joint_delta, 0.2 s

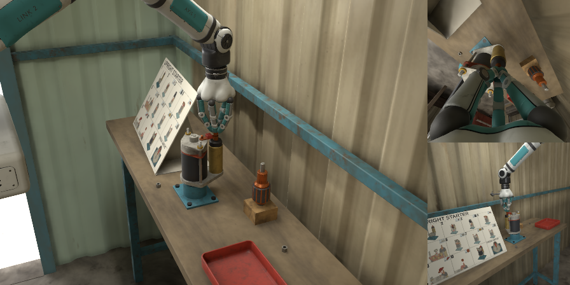R joints -17 56 71 0 53 116, 692 198 217, 0 0 -100, -14 -99 0, 2, tips 0 -9 149, 7 -1 151, 6 11 149, -4 4 150, -11 -4 149. Torso joints 898. Camera 133 -825 757, 42 78 -45, 88 -47 0

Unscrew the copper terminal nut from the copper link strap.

R500507501500492236498t500513493i481505490m490484489r511486491l517506490
